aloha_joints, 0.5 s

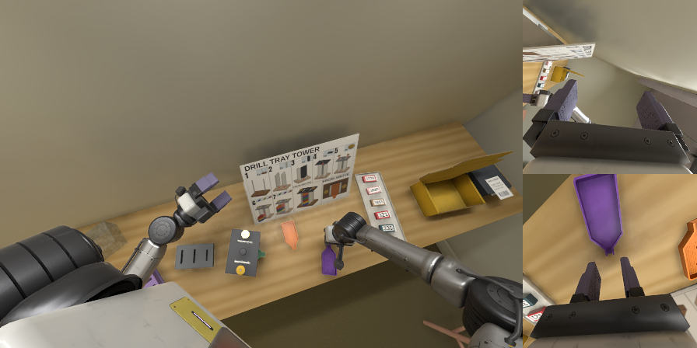R joints 69 24 -126 87 -104 53 -135, 413 -158 55, -14 -7 -99, -47 88 0, 34. L joints -44 2 9 139 90 -20 25, 293 235 317, 96 -26 4, 3 27 96, 94. Torso joints 682. Base. Camera 208 32 866, 32 22 -92, 56 -83 0
[-0.774, 0.032, 0.156, 2.430, 1.564, -0.346, 0.436, 1.00, 1.208, 0.419, -2.201, 1.515, -1.822, 0.924, -2.363, 0.36, 0.682, 0.000, 0.000, 0.000]

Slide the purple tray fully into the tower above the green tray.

[-0.774, 0.032, 0.157, 2.430, 1.565, -0.346, 0.436, 1.00, 1.179, 0.401, -2.202, 1.471, -1.826, 0.907, -2.377, 0.36, 0.682, 0.000, 0.000, 0.000]
